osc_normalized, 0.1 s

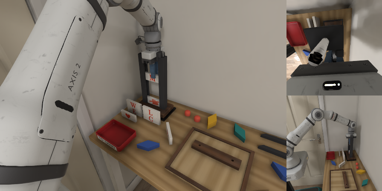R 696 163 202, -1 0 -100, 100 -10 -1, 11. Base. Camera 113 -180 526, 68 49 -54, 54 -84 -8

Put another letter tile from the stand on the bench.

[0.000, 0.000, 0.000, 0.000, 0.000, 0.000, 0.83, 0.000, 0.000, 0.000]
